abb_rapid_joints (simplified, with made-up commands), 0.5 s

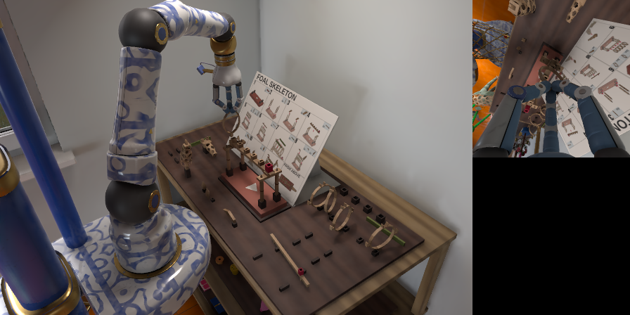R joints -34 22 -9 88 3 69 32, 489 221 290, 2 1 -100, 99 -13 2, 2, tips 0 -9 146, 8 4 146, -8 4 147. Torso joints 509. Base. Camera -122 -633 833, 48 66 -57, 78 -62 -6
MoveAbsJ [-34.4,22.3,-9.3,87.8,3.4,68.8,32.1], v10, fine, tool0;
g_MoveTo 2.0;
Set_thumb [0.0,-9.1,145.9];
Set_index [8.0,4.2,146.3];
Set_middle [-7.9,4.0,146.5];
Set_torso [508.6];
Set_base [0.0,0.0,0.0];

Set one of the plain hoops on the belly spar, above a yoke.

MoveAbsJ [-36.5,20.6,-9.8,92.6,0.4,62.6,34.5], v40, fine, tool0;
g_MoveTo 0.0;
Set_thumb [0.0,-4.4,143.4];
Set_index [2.0,0.2,143.3];
Set_middle [-1.9,0.0,143.5];
Set_base [0.0,0.1,0.0];
